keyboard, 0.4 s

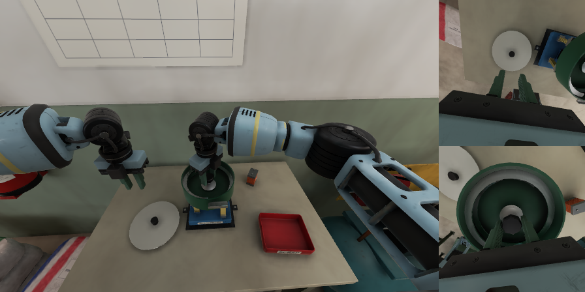R -39 411 355, 1 100 0, 61 -1 79, 38. L -262 372 293, 0 100 0, 100 0 4, 30. Base. Camera 624, 0 60 80, 100 0 0

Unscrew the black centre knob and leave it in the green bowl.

R> a5 s21 e29 x38
